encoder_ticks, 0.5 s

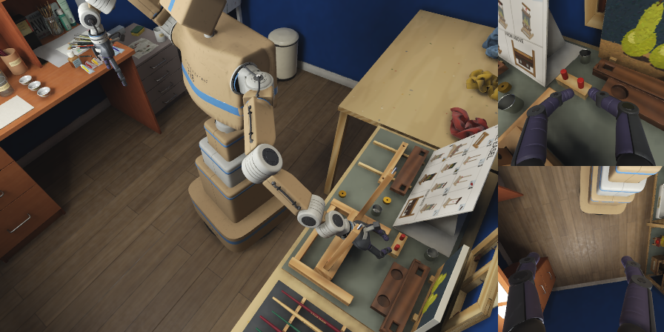R joints 155 25 -122 108 -74 52 74, 337 -231 332, 0 0 -100, 0 100 0, 126, tips 0 -74 146, 0 74 147. L joints 89 46 128 72 -2 19 2, -6 849 79, -63 54 -56, 66 75 -1, 21, tips 0 19 146, 0 -19 146. Torso joints 435. Base. Camera 575 970 1100, -35 -51 -79, -78 63 -6
3807,2337,662,3273,1206,2637,2887,126,0,-74,146,0,74,147,3064,2575,3508,2868,2023,2266,2070,21,0,19,146,0,-19,146,435,0,0,2048

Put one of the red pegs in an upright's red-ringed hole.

3807,2337,662,3272,1206,2637,2886,126,0,-74,146,0,74,147,2962,2647,3576,2756,2034,2278,2080,21,0,17,146,0,-17,146,435,0,0,2048
